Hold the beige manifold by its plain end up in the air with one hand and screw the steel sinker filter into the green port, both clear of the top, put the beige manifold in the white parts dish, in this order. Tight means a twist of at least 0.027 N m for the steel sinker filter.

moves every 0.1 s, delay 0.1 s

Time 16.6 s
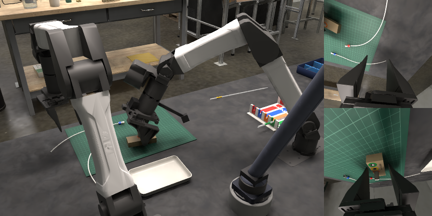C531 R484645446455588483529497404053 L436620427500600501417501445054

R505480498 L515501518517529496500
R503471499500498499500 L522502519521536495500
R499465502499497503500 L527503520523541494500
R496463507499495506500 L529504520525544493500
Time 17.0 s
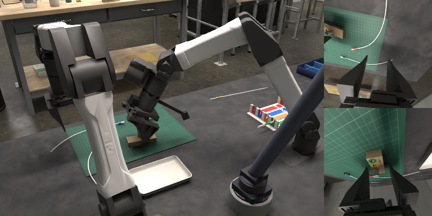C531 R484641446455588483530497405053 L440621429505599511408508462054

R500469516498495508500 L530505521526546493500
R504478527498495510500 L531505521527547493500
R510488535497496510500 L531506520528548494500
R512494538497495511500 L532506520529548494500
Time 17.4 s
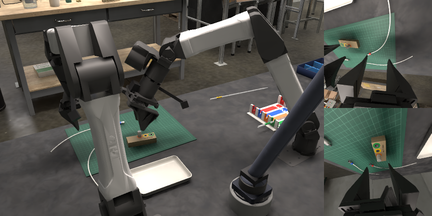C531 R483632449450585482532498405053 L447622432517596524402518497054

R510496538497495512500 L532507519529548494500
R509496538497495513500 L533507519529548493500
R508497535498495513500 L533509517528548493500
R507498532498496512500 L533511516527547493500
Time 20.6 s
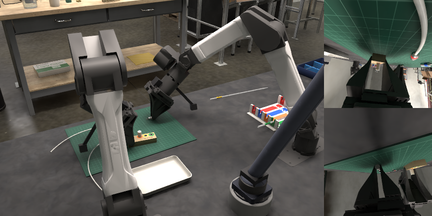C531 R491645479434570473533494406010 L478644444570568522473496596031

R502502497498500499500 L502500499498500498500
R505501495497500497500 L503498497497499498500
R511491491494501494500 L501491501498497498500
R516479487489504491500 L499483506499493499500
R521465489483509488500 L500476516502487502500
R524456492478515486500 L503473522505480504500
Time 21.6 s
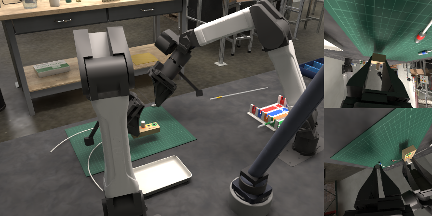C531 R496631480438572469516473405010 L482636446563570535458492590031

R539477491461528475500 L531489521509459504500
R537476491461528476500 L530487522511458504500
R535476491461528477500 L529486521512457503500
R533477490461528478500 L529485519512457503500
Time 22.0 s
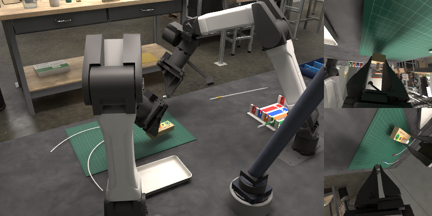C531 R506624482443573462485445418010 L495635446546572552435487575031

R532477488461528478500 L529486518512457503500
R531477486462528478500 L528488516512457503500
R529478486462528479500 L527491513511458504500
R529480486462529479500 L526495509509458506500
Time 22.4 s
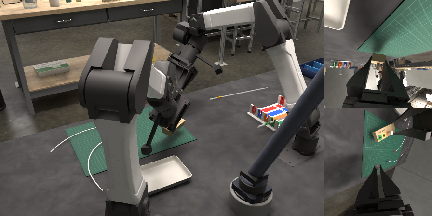C531 R515619482445570454455429446010 L508633448525569568417479552031

R528481485462529479500 L526494508509460506500
R527483485463529480500 L526494505509461506500
R526485484464528480500 L524496502508464507500
R526486483465528481500 L522497501508466507500
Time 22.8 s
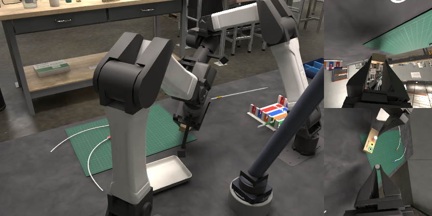C531 R524616479446564446431429485010 L521632451500565576407472524031

R525488483466526482500 L520497501507469507500
R524490484468525483500 L517497501507472507500
R521492486471522485500 L514497501506476506500
R518493487475519487500 L512497501505480506500
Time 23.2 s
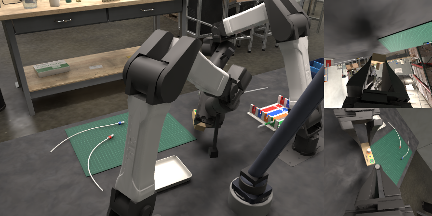C531 R533614475443557441420445524010 L532632452478561577405468498031

R513493489481515490500 L510497501505484505500
R510494492485512493500 L508497501504488504500
R506494495 L503498500
hold
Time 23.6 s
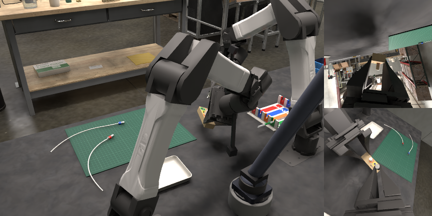C531 R538613471440553440420462546010 L539631454466557575407467483031

R500496499496503499500
R499496499
hold
L497498501502498501500
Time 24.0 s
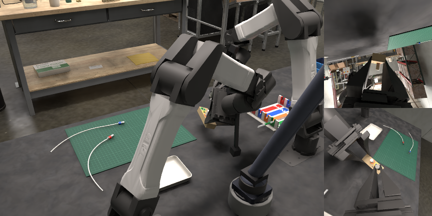C531 R539613471439552440421465550010 L539631454463556574408466480031

hold
R498498500
R493505500498501501500
R487514501498500501500
R484521500497500501500
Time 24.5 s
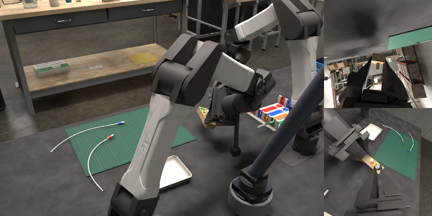C531 R539613470439551439421466551010 L539631454463556574408466480031

R483524500497499500500
R486521499497500500500
R490515500
R493509501498501501500
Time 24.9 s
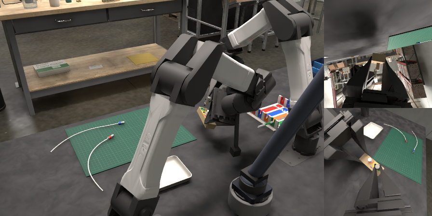C531 R535620469441550436419469550010 L539631454463556574408466480031

hold
hold
R497499501
hold
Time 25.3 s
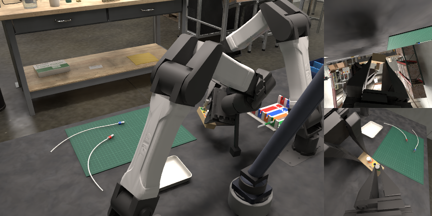C531 R534622469441550436419470551010 L539631454463556574408466480031

hold
R498499500500501500500
R498499499501500500500
R497499499
R497500500
R497502501
R498503501500501499500
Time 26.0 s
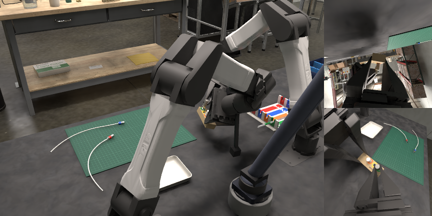C531 R534622469441550436419470550010 L539631454463556574408466480031

R497504501
R496505501499501500500
R493505504499503501500
R489505508498505501500
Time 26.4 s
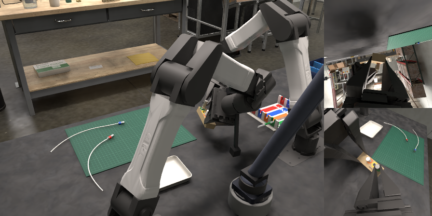C531 R533623469442550436419470550010 L539631453462556574409465479031

R489503510497511501500
R490501511495517502500
R492500511493522501500
R493498512492525501500
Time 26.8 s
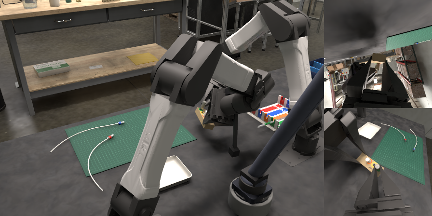C531 R532623469438548438422472556010 L538632453461556573409464479031

R494498512491526501500
R495497510491526500500
R498497505491523500500
R501496500491520500500
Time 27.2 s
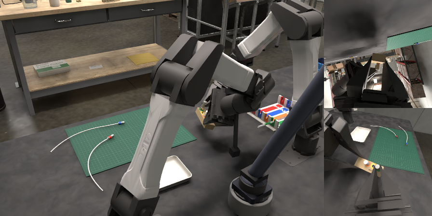C531 R533624469426543449436478574010 L538631453461556573409465479031

R502494500493514500500
R502492500495510501500
R501490501
R500490501
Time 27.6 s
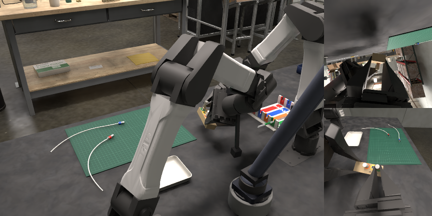C531 R534623468419542459449483585010 L539631453462555574409466478031

R500491500497500502500
hold
hold
hold
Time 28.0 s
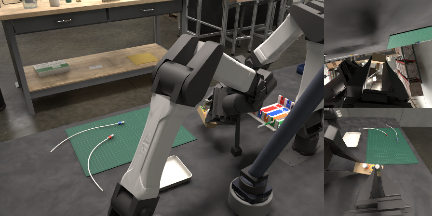C531 R534622469418542462451483586010 L539630454461554575409467477031

hold
R501495495496499501517
R503497493496498499500
R507500490498497496500
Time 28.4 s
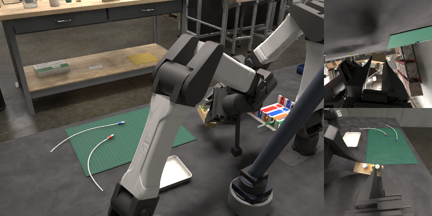C531 R534622469418542461451483585021 L539630454461554575409466477031

R510502487501493492500
R513502487507487488500
R515501488514480485500
R517501491523470483500
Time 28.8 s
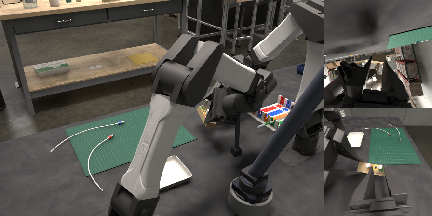C531 R535622468420543459448485584027 L539631454461554575409466477031

R518501493531461481500
R519501494539452483500
R521501494544445485500
R523501493545439489500
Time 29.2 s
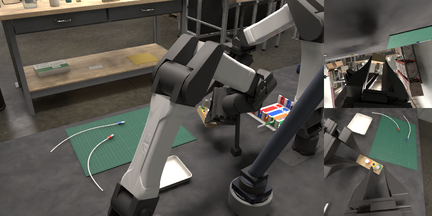C531 R535619469439565455425471559027 L539631454461554574409466477031

R524502494543434492500
R522504498539431494500
R520505503534429496500
R517506508531427496500
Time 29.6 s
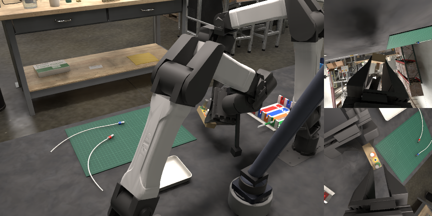C531 R536617468467586462408462495027 L539631454461554574409466477031

R514506511530426497500
R510504511529427497500
R507503511528430498500
R504503510525437498500
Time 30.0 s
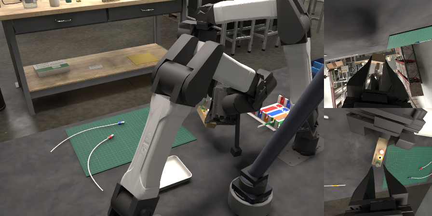C531 R536618468488596476434474429027 L539631454461554574409466477031

R503504508522445498500
R502502506518456499500
R502501504513467499500
R501500504509479500500
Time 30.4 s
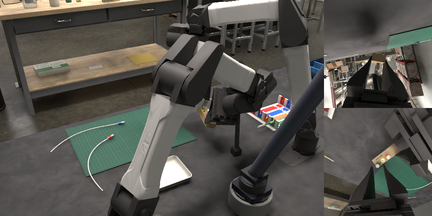C531 R537619468499600493483492402027 L539631454461554574409466477031

hold
hold
hold
R499500503502498501500
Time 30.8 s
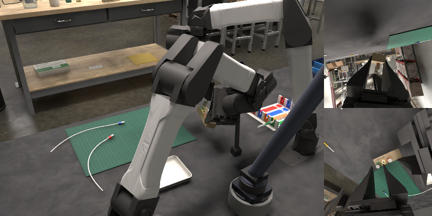C531 R538619468500600498499498400027 L539631454461554574409466477031

hold
R499501502
R495508502500498502500
R492515502498498503500
R491519501
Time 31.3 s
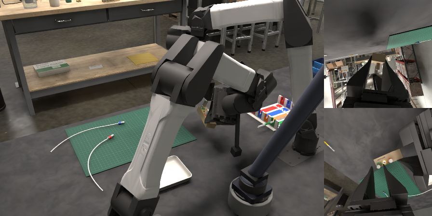C531 R538620468500600499500499400027 L539631454461554574409466477031

R491518499
R492513499
R494508499499499502500
hold
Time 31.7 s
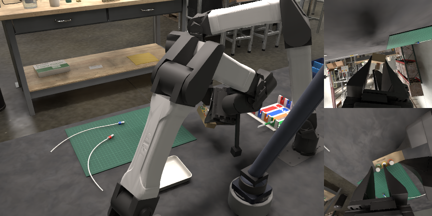C531 R537624468499600498501498400027 L539631454461554574409466477031

R496503500
hold
hold
R498499493496508501481
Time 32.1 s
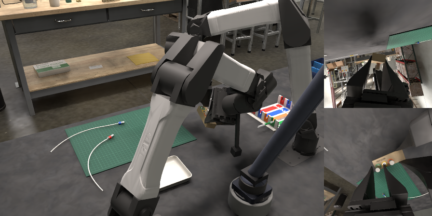C531 R536625468499600497501497400027 L539631454461554574409466477031

R498498487492518500500
R495496485485535500500
R493495485479550499500
R490495490473564499500
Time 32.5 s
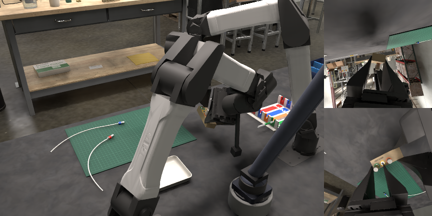C531 R535625467497600494491493401027 L539631454461554574409466477031

R486493490468573500500
R482491495466579501500
R479490500466581503500
R477490505465583503500
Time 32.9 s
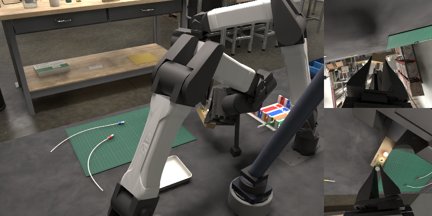C531 R534624468488596475437473427011 L538631454461554574409465477031

R477489510466583503500
R478490514465584502500
R479491516465584502500
R485493513466582501500
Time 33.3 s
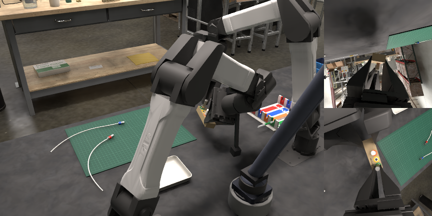C531 R533624468468588465408463491011 L539631454461555574409466477031

R491495509468575500500
R496498504473562500500
R498500501479547500500
R498500500485531500500
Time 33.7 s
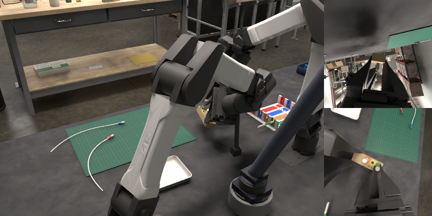C531 R533624469446579472428473564011 L539631454461554574409466477031

hold
hold
R497498502497505501500
hold
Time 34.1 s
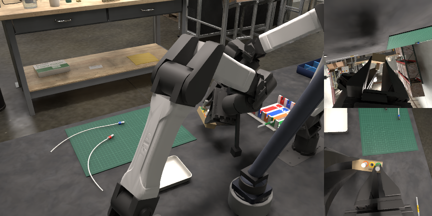C531 R534625468439576480452484586011 L539631454461555574409466478031

hold
R504500493502494501516
R509502486505484501500
R513502483510469501500
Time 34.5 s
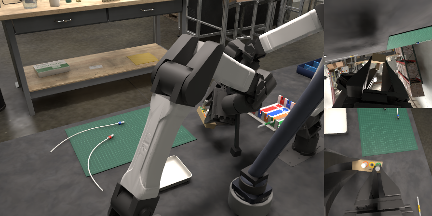C531 R534625468438576480453485587019 L539631454461555574409466478031

R514501484514455501500
R514500489519443501500
R514501492523434501500
R516502495526428501500
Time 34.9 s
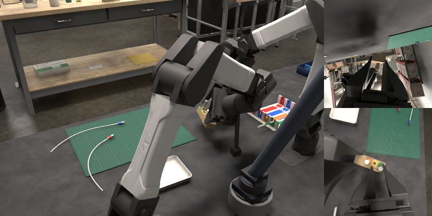C531 R534625467445579472431476568027 L539631454461555574409466478031

R518503497528424500500
R519504499529423499500
R519504502529422499500
R518505505529422498500
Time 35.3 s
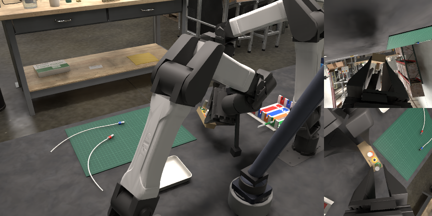C531 R533624468461585465408463514027 L539631454461555574409466478031

R517505508530422498500
R513503507529425498500
R510500507528429498500
R506500505524439499500
